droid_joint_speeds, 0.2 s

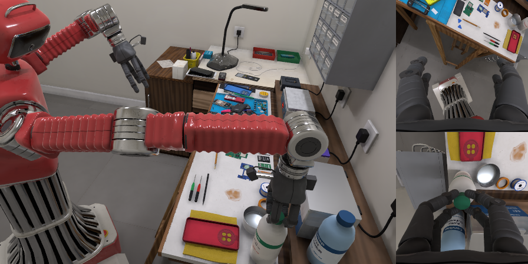R joints -43 130 21 25 -46 92 95, 533 -729 941, 3 -3 -100, 67 74 -1, 9, tips 19 -12 146, 18 13 145, -18 12 146, -18 -11 145. L joints 124 14 -74 106 -86 84 -15, 457 -105 1042, 33 -37 -87, -41 -89 22, 126, tips 18 74 147, 18 -74 147, -18 -74 147, -18 74 147. Torso joints 254. Camera 139 -928 1446, 47 66 -58, 84 -54 6

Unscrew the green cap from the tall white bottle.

[0.46, -0.06, -0.15, 0.48, -0.15, -0.03, 0.22, 1.00, -0.002, 0.017, -0.009, 0.000, -0.017, -0.010, 0.000, -0.018, -0.010, 0.000, 0.018, -0.009, -0.36, 0.20, -0.10, 0.73, -0.98, -0.78, -0.04, 0.00, 0.000, 0.000, 0.000, 0.000, 0.000, 0.000, 0.000, 0.000, 0.000, 0.000, 0.000, 0.000, 0.002]
